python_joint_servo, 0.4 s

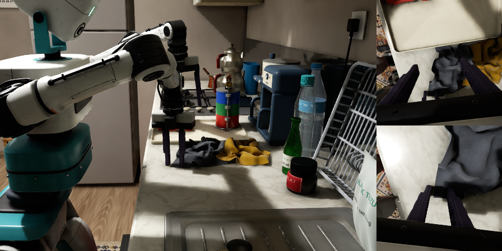R joints 112 0 -112 91 -68 70 9, 401 54 13, 2 -1 -100, 96 -28 3, 35. L joints 116 50 -92 108 104 -98 -31, 442 225 161, 13 1 -99, 99 0 13, 91. Torso joints 334. Base. Camera 389 -973 446, 5 96 -29, 100 -5 0
right.servo_j([1.963, -0.002, -1.956, 1.589, -1.184, 1.214, 0.154])
right.gripper.move(0.035)
left.servo_j([2.017, 0.875, -1.607, 1.882, 1.821, -1.707, -0.547])
left.gripper.move(0.091)
torso.move(0.334)
base.move(0.000, 0.000, 0.000)

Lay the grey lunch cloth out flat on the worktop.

right.servo_j([1.958, -0.001, -1.960, 1.590, -1.188, 1.209, 0.153])
right.gripper.move(0.029)
left.servo_j([2.017, 0.874, -1.607, 1.879, 1.821, -1.707, -0.548])
